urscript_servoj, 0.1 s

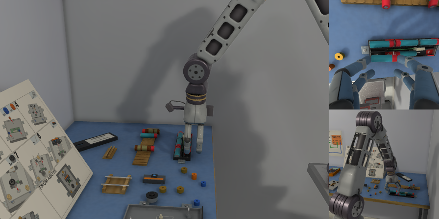R joints 17 24 122 -12 31 83, 749 -164 43, 3 -12 -99, -2 -99 12, 56, tips 18 -36 146, 18 37 147, -18 31 146, -18 -31 146. Torso joints 332. Base. Camera 745 833 492, 9 -94 -32, -100 -9 0
servoj([0.3000, 0.4248, 2.1237, -0.2026, 0.5378, 1.4572])
rq_move(141)
set_thumb([0.018, -0.036, 0.146])
set_index([0.018, 0.037, 0.147])
set_middle([-0.018, 0.031, 0.146])
set_ring([-0.018, -0.031, 0.146])
set_torso([0.332])
set_base([0.000, 0.000, 0.0000])

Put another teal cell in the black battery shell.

servoj([0.2980, 0.4395, 2.1290, -0.2100, 0.5184, 1.4675])
rq_move(171)
set_thumb([0.018, -0.030, 0.146])
set_index([0.018, 0.027, 0.146])
set_middle([-0.018, 0.027, 0.146])
set_ring([-0.018, -0.027, 0.145])
